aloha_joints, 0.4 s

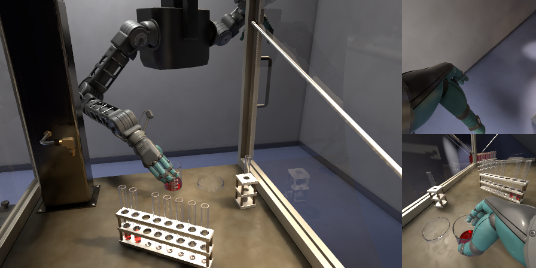R joints -17 41 10 104 59 -41 33, 504 -396 61, 27 58 -77, 91 -42 0, 52, tips 15 14 124, 21 81 125, 4 81 125, -12 75 122. L joints 145 43 -107 131 106 -99 128, 364 148 445, 1 -12 -99, -67 -74 9, 96, tips 15 12 123, 21 -106 124, 4 -106 125, -13 -107 122. Torso joints 435. Camera 1180 -842 501, -71 60 -36, 64 77 0
[2.533, 0.743, -1.863, 2.284, 1.857, -1.735, 2.239, 1.00, 0.015, 0.012, 0.123, 0.021, -0.106, 0.124, 0.004, -0.106, 0.125, -0.013, -0.107, 0.122, -0.292, 0.722, 0.179, 1.819, 1.032, -0.708, 0.569, 0.54, 0.015, 0.014, 0.124, 0.021, 0.081, 0.125, 0.004, 0.081, 0.125, -0.012, 0.075, 0.122, 0.435]

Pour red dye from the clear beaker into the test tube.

[2.533, 0.743, -1.863, 2.284, 1.857, -1.735, 2.239, 1.00, 0.015, 0.012, 0.123, 0.021, -0.106, 0.124, 0.004, -0.106, 0.125, -0.013, -0.107, 0.122, -0.069, 0.828, 0.084, 1.765, 1.112, -0.842, 0.529, 0.38, 0.019, 0.056, 0.111, 0.020, 0.054, 0.120, 0.005, 0.065, 0.122, -0.012, 0.069, 0.121, 0.435]
